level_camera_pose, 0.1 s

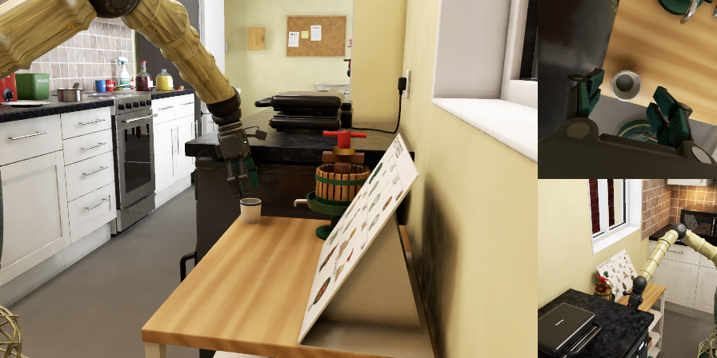R -54 310 1253, 26 96 -5, -18 0 -98, 80. Camera 400, 0 22 98, 100 -1 0
R486578563526596495482500402080

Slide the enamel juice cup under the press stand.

R487580563
